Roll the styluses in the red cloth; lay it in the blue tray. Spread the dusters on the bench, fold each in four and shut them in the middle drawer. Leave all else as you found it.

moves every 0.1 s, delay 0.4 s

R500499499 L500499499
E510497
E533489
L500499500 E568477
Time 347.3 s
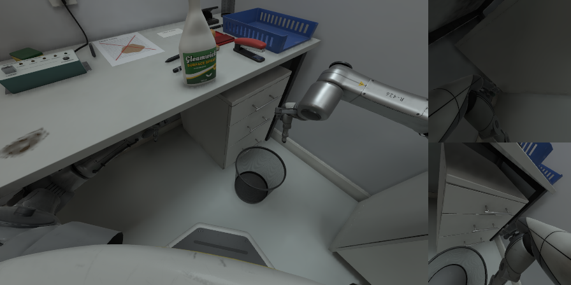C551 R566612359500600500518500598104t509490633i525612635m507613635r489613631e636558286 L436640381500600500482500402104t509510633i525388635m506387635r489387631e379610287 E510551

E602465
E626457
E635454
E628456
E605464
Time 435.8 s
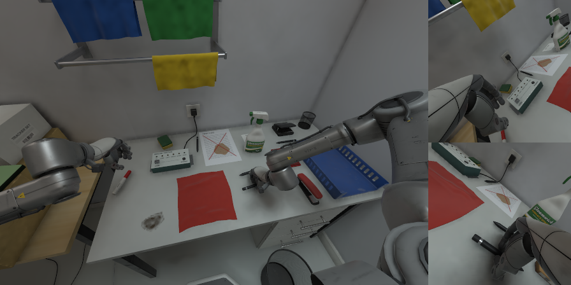C543 R550669354500600500468500595007t517534622i519568623m506547580r489544571e614551326 L416612344503598517486518403026t515471634i525428635m507428635r489428631e349572246 E489543

Rt500503500
R500500498t500503499i500498499m500501499r500500499
Rt500505498i501495498m500500497r500500497
Rt500505498m500500496
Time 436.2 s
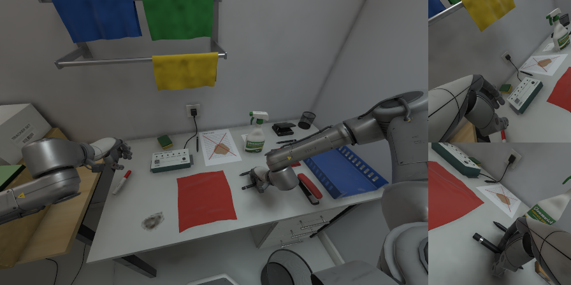C543 R550669355500600500468500595001t518538623i519565624m506547580r489544571e614550326 L416612344503598517486518403026t515471634i525428635m507428635r489428631e349572246 E489543

Rt500506498i501494498r500500497
Rm500500497r500500497
Rm500500497r500500497
Rt500505498m500500497r500500497
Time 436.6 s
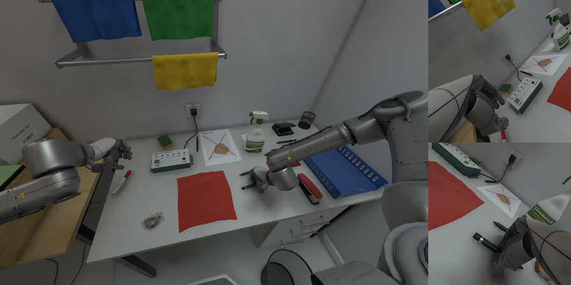C543 R550669354500600500468500595000t518540622i519564624m507547578r489544570e613550326 L416612344503598517486518403026t515471634i525428635m507428635r489428631e349572246 E489543

R501501499t500505498m500500497r500501497
hold
Rt500505498m500501497r500501498
hold
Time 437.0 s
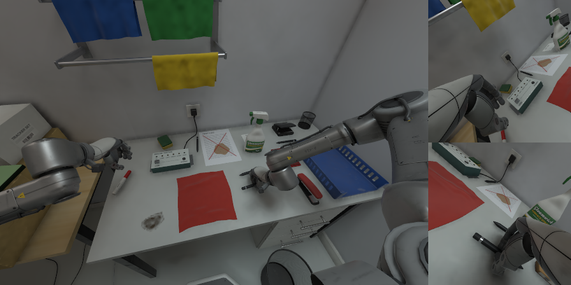C543 R550669354500600500468500595000t518540622i519564624m507547574r489544566e613550326 L416612344503598517486518403026t515471634i525428635m507428635r489428631e349572246 E489543

hold
R500496499
R500493499
R500490500
R501489499 L500499499
R500489499
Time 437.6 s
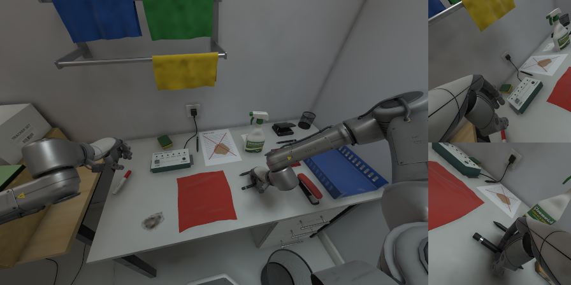C543 R550669354500600500468500595000t518540622i519564623m507548570r489545563e614551326 L416612344503598517486518403026t515471634i525428635m507428635r489428631e349572246 E489543

R500489499
R500489500
R500490499
R500494499
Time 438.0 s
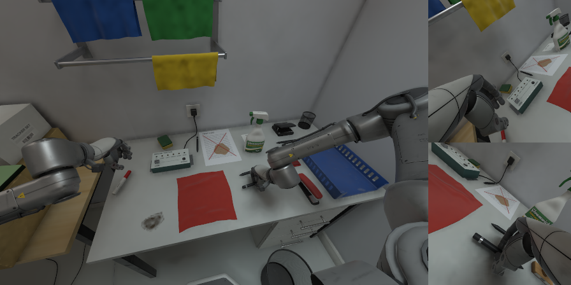C543 R550665354500600500468500595000t518540622i519564624m507548570r489545563e614548325 L416612344503598517486518403026t515471634i525428635m507428635r489428631e349572246 E489543

hold
hold
R485496499500501500500
R469493500500502500500
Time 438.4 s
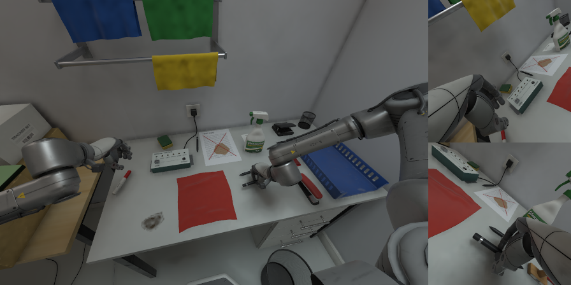C543 R550661354500600500468500595000t518540622i519564624m507548570r489545563e615545324 L416612344503598517486518403026t515471634i525428635m507428635r489428631e349572246 E489543

R459491500500503499500
R460493500500503499500e468506521
R460495499501502500500e466508521
R461498499501502500500t500505499r500501499e465509519
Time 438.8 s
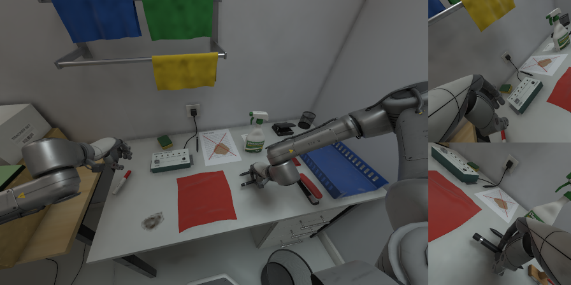C543 R546660354500600500469500595000t518540622i519564624m507548570r489545563e614545325 L416612344502598517486518403026t515471634i525428635m507428635r489428631e348572246 E489543

R461500499500502500500
R462501499500502500500
R462500499500502500500
R461500498500502500500
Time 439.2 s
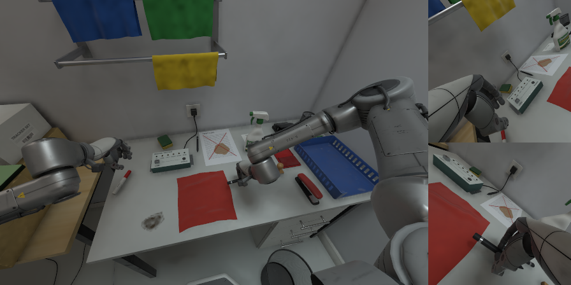C543 R530658354501600500472500596000t518540622i519564624m507548570r489545562e602547333 L416612344503598517486518403026t515471634i525428635m507428635r489428631e349572246 E489543

R461500499
R461500499501502501500
R462500499
R462500499500502501500
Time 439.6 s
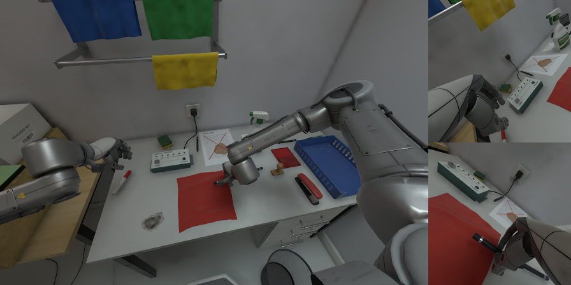C543 R514659354501600500475501597000t518540623i519564624m507548570r489546562e588551340 L416612344503598517486518403026t515471634i525428635m507428635r489428631e349572246 E489543

R462500500500502500500
R464501499500502500500
R477506499
R492510499
